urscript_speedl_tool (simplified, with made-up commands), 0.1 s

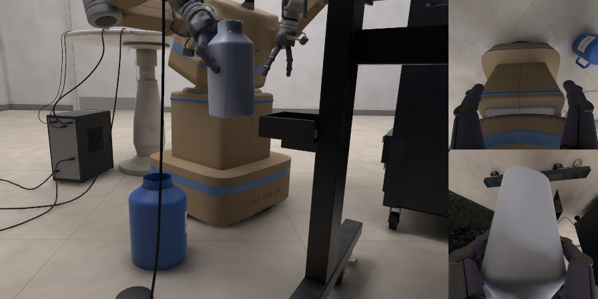R 17 -21 729, 53 72 -45, 67 -3 74, 87, tips 0 -54 146, 0 50 146. L 192 -20 1182, -16 97 16, -69 0 -73, 126, tips 0 75 146, 0 -74 147. Camera 547, 0 22 98, 100 -2 0

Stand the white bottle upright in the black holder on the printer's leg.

right: speedl(in_tool([-0.178, 0.096, 0.094, -0.17, -0.35, -0.24]), a=5)
right: rq_move(108)
right: set_thumb([0.000, 0.000, 0.000])
right: set_index([0.000, 0.000, 0.000])
left: speedl(in_tool([0.000, 0.000, 0.000, 0.00, 0.00, 0.00]), a=5)
left: rq_move(0)
left: set_thumb([0.000, 0.000, 0.000])
left: set_index([0.000, 0.000, 0.000])
